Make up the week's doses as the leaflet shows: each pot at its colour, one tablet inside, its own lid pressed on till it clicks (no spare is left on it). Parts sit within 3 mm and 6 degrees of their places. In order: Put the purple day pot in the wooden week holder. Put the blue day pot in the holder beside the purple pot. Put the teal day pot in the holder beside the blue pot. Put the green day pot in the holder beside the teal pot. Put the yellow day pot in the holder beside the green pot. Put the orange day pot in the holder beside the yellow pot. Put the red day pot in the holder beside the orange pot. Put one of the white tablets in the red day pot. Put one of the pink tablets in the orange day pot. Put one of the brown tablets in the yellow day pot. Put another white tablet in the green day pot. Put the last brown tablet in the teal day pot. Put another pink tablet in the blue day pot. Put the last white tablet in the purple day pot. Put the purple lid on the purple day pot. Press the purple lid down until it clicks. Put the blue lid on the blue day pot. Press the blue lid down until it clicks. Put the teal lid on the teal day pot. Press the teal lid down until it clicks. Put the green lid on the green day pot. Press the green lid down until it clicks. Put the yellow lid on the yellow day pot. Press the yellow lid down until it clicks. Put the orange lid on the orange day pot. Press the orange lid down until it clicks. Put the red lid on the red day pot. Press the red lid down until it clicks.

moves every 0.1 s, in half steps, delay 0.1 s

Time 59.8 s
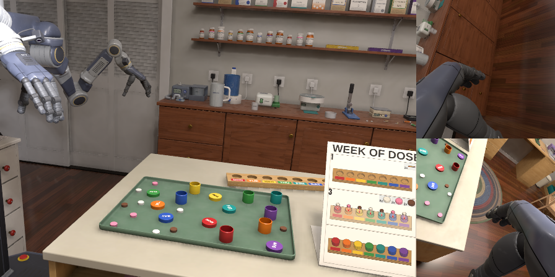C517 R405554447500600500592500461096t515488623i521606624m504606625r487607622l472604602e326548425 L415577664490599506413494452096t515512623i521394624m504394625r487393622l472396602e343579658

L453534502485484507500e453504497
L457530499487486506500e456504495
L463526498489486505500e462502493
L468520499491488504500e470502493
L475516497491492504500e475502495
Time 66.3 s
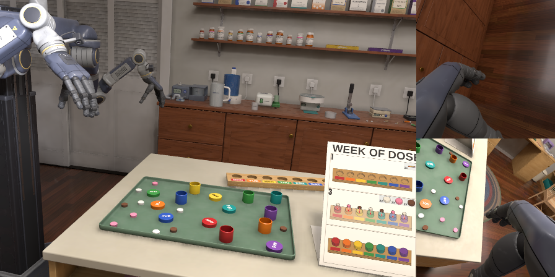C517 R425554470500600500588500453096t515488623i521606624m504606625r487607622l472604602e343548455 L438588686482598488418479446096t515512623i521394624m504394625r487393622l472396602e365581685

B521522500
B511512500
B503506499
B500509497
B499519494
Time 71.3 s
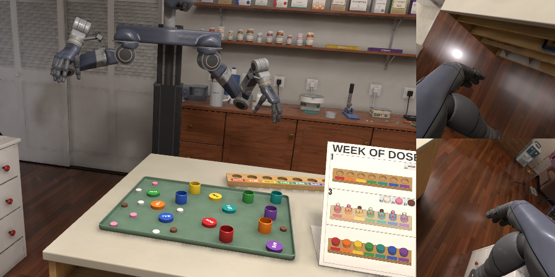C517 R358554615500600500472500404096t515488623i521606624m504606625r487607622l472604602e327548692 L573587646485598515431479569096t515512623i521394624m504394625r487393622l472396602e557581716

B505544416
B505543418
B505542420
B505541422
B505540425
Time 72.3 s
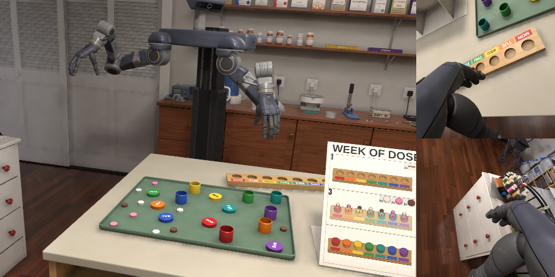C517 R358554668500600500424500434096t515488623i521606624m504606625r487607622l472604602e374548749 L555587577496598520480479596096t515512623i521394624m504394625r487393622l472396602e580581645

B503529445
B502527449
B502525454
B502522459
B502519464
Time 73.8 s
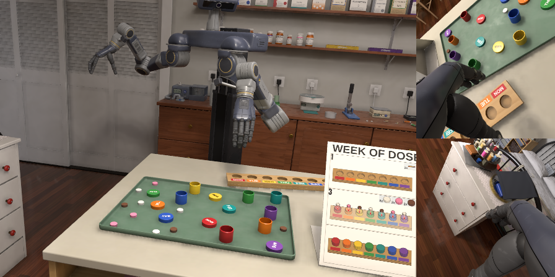C517 R369554693500600500409500459096t515488623i521606624m504606625r487607622l472604602e408548766 L531587549502598521508479598096t515512623i521394624m504394625r487393622l472396602e575581607

B515513489
B524522482
B526525480
B520519484
B509509493
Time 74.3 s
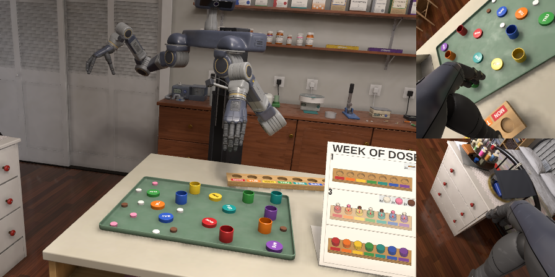C517 R368554685500600501407500464096t515488623i521606624m504606625r487607622l472604602e410548758 L521588532503598521513479597096t515512623i521394624m504394625r487393622l472396602e568581590

hold
hold
hold
hold
hold
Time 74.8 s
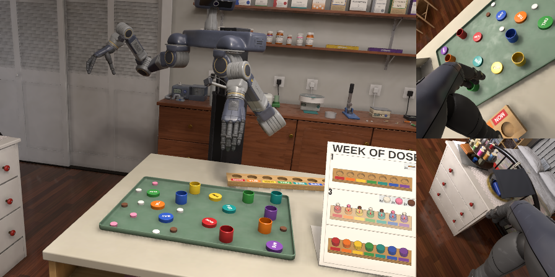C517 R368554688500600500407500464096t515488623i521606624m504606625r487607622l472604602e410548758 L521587535503598520514480597096t515512623i521394624m504394625r487393622l472396602e568581589

hold
hold
hold
hold
Lt501500500i500499500
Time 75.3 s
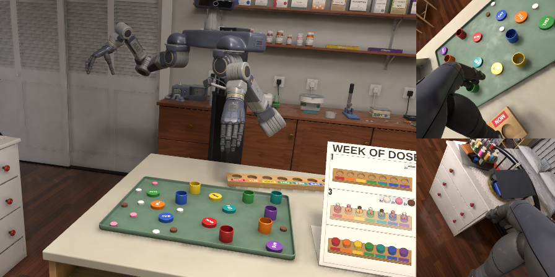C517 R368554687500600500407500464096t515488623i521606624m504606625r487607622l472604602e410548758 L521587534503598520514479597096t515512623i521394624m504394625r487393622l472396602e568581589

Lt520488503i501493497m500496500r500499500
Lt550458495i502483492m500486497r499491497l499498499
Lt557429477i504469479m500466488r498484494l495492495
Lt531414458i504471478m500467485r496471483l491486489
Lt492425457i503482484m500474483l491486487
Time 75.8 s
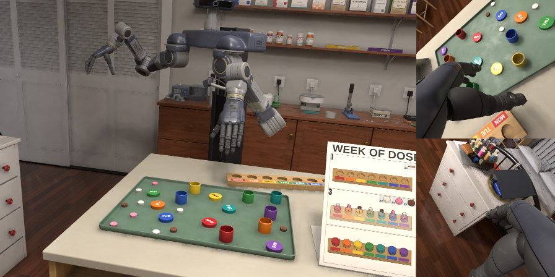C517 R368554687500600500407500464096t515488623i521606624m504606625r487607622l472604602e410548757 L521587534503598520514479597062t579442602i525367609m504361615r485374614l467388597e568581589

Lt478455473m500486488r498486489l494491491
Lt483483491m501492492r499495495l497496495
Lt492498502i502500500m501508507r499500500l499500499
Lt495508510i502510508m500554524r501532517l500510508
Lt489515515i503520514m500600501r505583509l507548515
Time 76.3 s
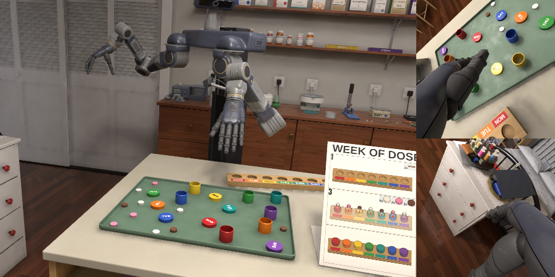C517 R368554687500600500407500464096t515488623i521606624m504606625r487607622l472604602e410548757 L521587534503598520514479597019t556401580i527366608m504367618r483369610l462385594e568581589

Lt481519514i502517511m501594451r507596466l515576488
Lt480515508i501511506m502551442r505562441l514564457
Li501503501l513527454
Lt495503500i501501500l504503477
Lt499502501m500499494l501500493
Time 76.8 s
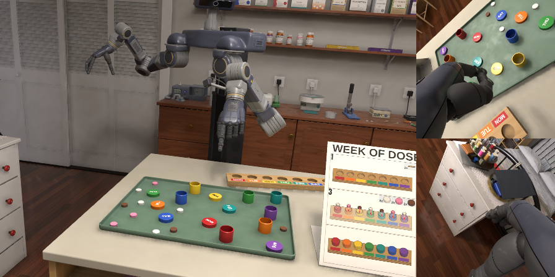C517 R368554687500600500407500464096t515488623i521606624m504606625r487607622l472604602e410548757 L521587534503598520514479597000t533420594i529391623m505461568r490464563l478463559e568581589

L502504500498502500500i500498499r500500498e491512506
L504524499493510503500r500500498l500500498e454552530
L509548498489518504500i500497498r500500498l500500498e418586558
L511564496485522503500r500499498e394590576
L513568496483524505500l500500498e387574582
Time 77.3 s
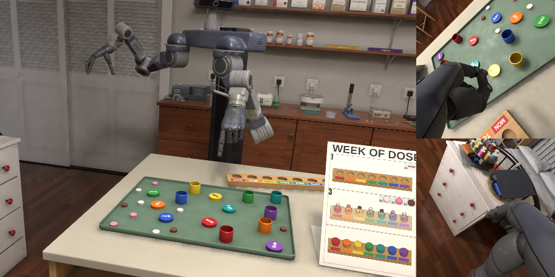C517 R368554687500600500407500464096t515488623i521606624m504606625r487607622l472604602e410548757 L522596532502599513525487596000t533422595i528393624m505460564r490464560l478463556e553596600

L515570497483524505500i501497498l500499499e391554579
L513568498485522503500r500499499e406534566
L508556500487518502500e430518548
L506538499492512500500i500496498e454510530
L504520499i500496498
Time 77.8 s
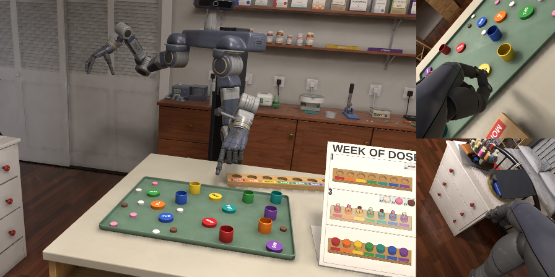C517 R368554687500600500407500464096t515488623i521606624m504606625r487607622l472604602e410548757 L525612531500600501542499591000t533422595i529394624m505460564r490462559l478462555e531604615

L502506500498502500500
hold
hold
L502520500
L502540500
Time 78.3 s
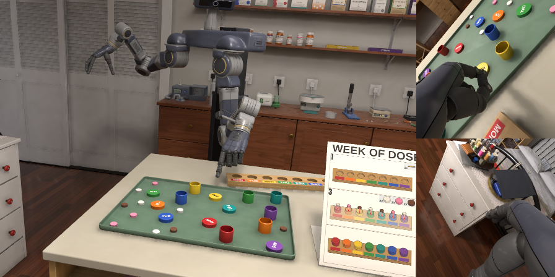C517 R368554687500600500407500464096t515488623i521606624m504606625r487607622l472604602e410548757 L525615531500600500543500590000t533422595i528394624m505460564r490462559l478462555e529605617

L502548500
L502546500
L502536500
L502524500
L502514500
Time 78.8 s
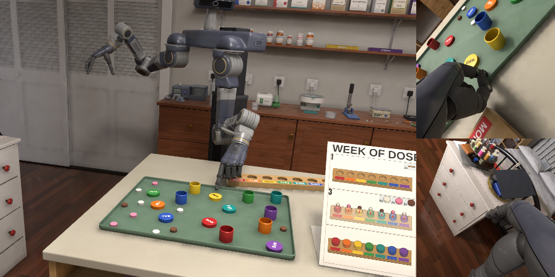C517 R368554687500600500407500464096t515488623i521606624m504606625r487607622l472604602e410548757 L525625531500600500543500590000t533422595i528393624m505460564r490462559l478462555e523605621

Li501497498
Li501497498
L502504500i501496497
L502502502i500496497
L503498507i500496496
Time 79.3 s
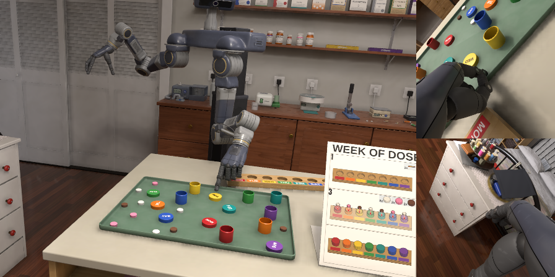C517 R368554687500600500407500464096t515488623i521606624m504606625r487607622l472604602e410548757 L525626531500600499543501590000t533422595i528392623m505460564r490462559l478462555e523605622

L504494511
L505494517i501496495
L506498523i501499499
L507498528i500502502
L506500532i500505503
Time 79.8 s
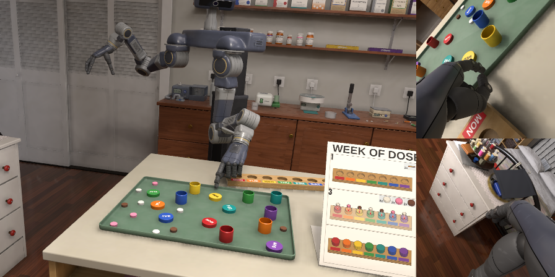C517 R368554687500600500407500464096t515488623i521606624m504606625r487607622l472604602e410548757 L526625536500600500543500590000t533422595i529386619m505460564r490462559l478462555e519605625

L507500530i500505503
L505498525e489498516
L504490509i500505502e507500503
L501478494e521502488
L503458493i500505502
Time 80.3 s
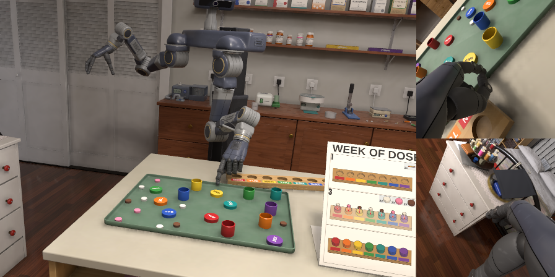C517 R368554687500600500407500464096t515488623i521606624m504606625r487607622l472604602e410548758 L527622540500600500543500591000t533422595i529391622m505460564r490462559l478462555e517605627

L500444498i500501500
L500446500i500499499
L500456500i500498499
L502474500i500498500
Li500499500
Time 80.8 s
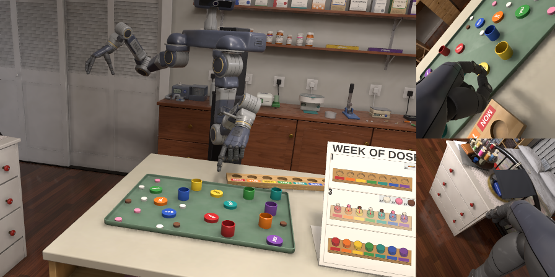C517 R368554687500600500407500464096t515488623i521606624m504606625r487607622l472604602e410548758 L526610540500600500543500590000t533422595i529390621m505460564r490462559l478462555e523605620

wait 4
L502500498
hold
hold
hold
Lt500502502m500500501
Lt499516516i499501501m500502512
